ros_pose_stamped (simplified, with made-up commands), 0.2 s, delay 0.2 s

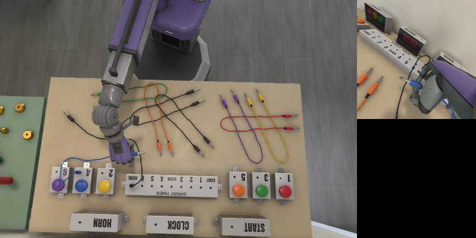R 689 189 78, -9 16 -98, 88 47 0, 0, tips 18 35 105, 19 58 103, 7 32 70, -8 28 64, -17 31 56. Base. Camera 718 388 1120, -21 -9 -97, -38 92 0
pose: {position: {x: 0.6895, y: 0.1885, z: 0.0783}, orientation: {x: -0.511, y: -0.854, z: -0.046, w: 0.079}}
gripper: {position: 0.0000}
thumb: {thumb_x: 0.0181, thumb_y: 0.0354, thumb_z: 0.1050}
index: {index_x: 0.0190, index_y: 0.0578, index_z: 0.1034}
middle: {middle_x: 0.0073, middle_y: 0.0316, middle_z: 0.0699}
ring: {ring_x: -0.0077, ring_y: 0.0282, ring_z: 0.0636}
little: {little_x: -0.0169, little_y: 0.0307, little_z: 0.0556}
base: {forward: 0.0000, left: 0.0000, turn_left: 0.000}

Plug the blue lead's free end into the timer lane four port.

pose: {position: {x: 0.6877, y: 0.2405, z: 0.1210}, orientation: {x: -0.515, y: -0.844, z: 0.080, w: -0.128}}
gripper: {position: 0.0003}
thumb: {thumb_x: 0.0216, thumb_y: 0.0606, thumb_z: 0.0847}
index: {index_x: 0.0253, index_y: 0.0345, index_z: 0.0830}
middle: {middle_x: 0.0072, middle_y: 0.0324, middle_z: 0.0700}
ring: {ring_x: -0.0077, ring_y: 0.0290, ring_z: 0.0626}
little: {little_x: -0.0165, little_y: 0.0308, little_z: 0.0562}
